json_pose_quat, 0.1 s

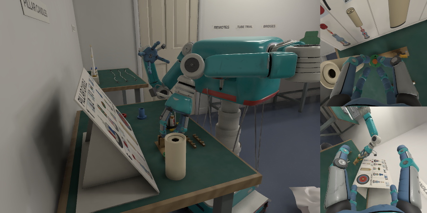R 410 -159 266, 35 93 -7, 90 -32 31, 126, tips 0 -73 123, 72 0 123, 0 72 123, -72 0 123. L 617 219 82, 41 -4 -91, 13 -99 10, 26, tips 0 20 123, 19 0 123, 0 -19 123, -19 0 123. Camera 941 646 366, -54 -77 -34, -82 58 -3
{"right": {"position": [0.410, -0.159, 0.266], "rotation": [0.295, -0.530, -0.505, -0.614], "gripper": 0.126, "thumb": [0.000, -0.073, 0.123], "index": [0.072, 0.000, 0.123], "middle": [0.000, 0.072, 0.123], "ring": [-0.072, 0.000, 0.123]}, "left": {"position": [0.617, 0.219, 0.082], "rotation": [0.038, 0.975, 0.073, 0.206], "gripper": 0.026, "thumb": [0.000, 0.020, 0.123], "index": [0.019, 0.000, 0.123], "middle": [0.000, -0.019, 0.123], "ring": [-0.019, 0.000, 0.123]}}

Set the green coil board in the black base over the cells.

{"right": {"position": [0.410, -0.159, 0.267], "rotation": [0.295, -0.529, -0.505, -0.615]}, "left": {"position": [0.621, 0.224, 0.076], "rotation": [0.042, 0.974, 0.101, 0.200], "index": [0.019, 0.000, 0.124], "middle": [0.000, -0.020, 0.123]}}
